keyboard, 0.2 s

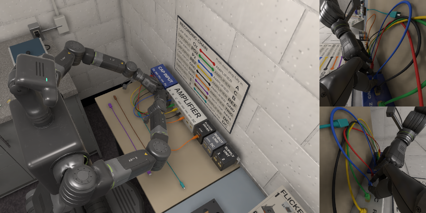R 44 1163 916, 61 69 39, -49 -6 87, 0, tips 14 37 124, 17 56 126, 7 45 63, -10 43 56, -22 42 51. L 3 1162 991, 65 69 31, -50 8 86, 0, tips 14 -38 124, 17 -56 126, 7 -45 63, -10 -43 56, -22 -42 51. Base. Camera 1209, 0 80 60, 100 0 0

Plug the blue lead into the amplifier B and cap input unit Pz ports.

L> w1
